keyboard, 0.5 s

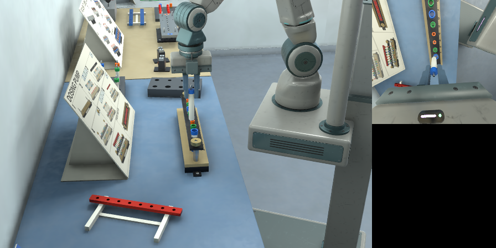R 8 627 1331, 0 100 -1, 100 0 7, 17. Base. Camera 844, -1 48 88, 100 1 0

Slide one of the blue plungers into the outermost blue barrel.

> d3 f6 s6 x17
